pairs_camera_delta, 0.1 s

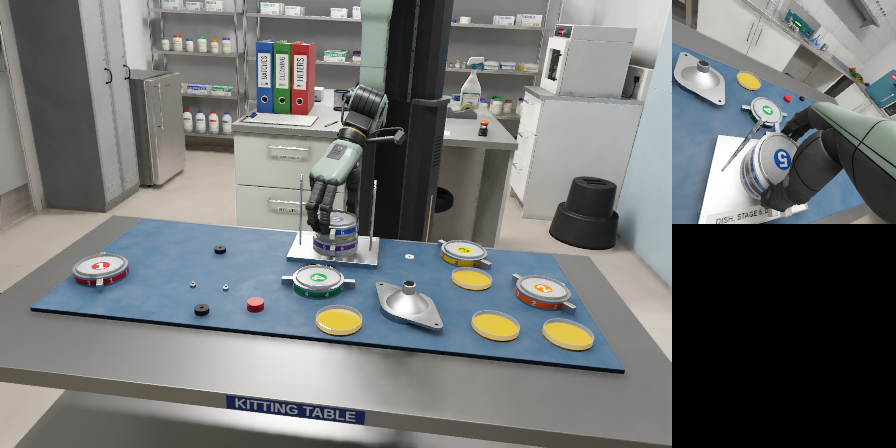R 1 -13 1122, -4 92 38, -60 28 -75, 93, tips 19 1 149, 31 112 150, 9 112 150, -14 52 67. Base. Camera 510, 4 -92 -38

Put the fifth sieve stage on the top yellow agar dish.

position x=+0 y=+8 z=+4 rotation rx=-0.1 ry=+0.0 rz=+0.0 grip=-15 thumb thumb_x=+1 thumb_y=+24 thumb_z=+1 index index_x=-1 index_y=-13 index_z=+1 middle middle_x=+0 middle_y=-12 middle_z=+0 ring ring_x=+0 ring_y=+0 ring_z=+0 | base forward=+0 left=+0 turn_left=+0.0
